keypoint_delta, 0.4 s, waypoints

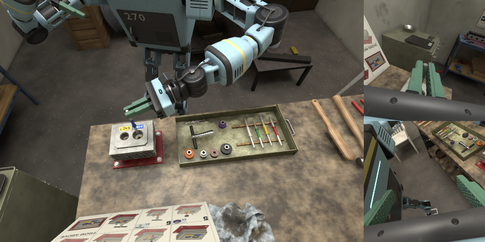R -333 338 702, 83 55 -9, -21 16 -96, 110. L -176 467 337, -92 16 -37, -37 0 93, 8. Base. Camera 720, -4 84 54, 100 5 0

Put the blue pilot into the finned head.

R500500500 L499572501502501493496501508 B500500500
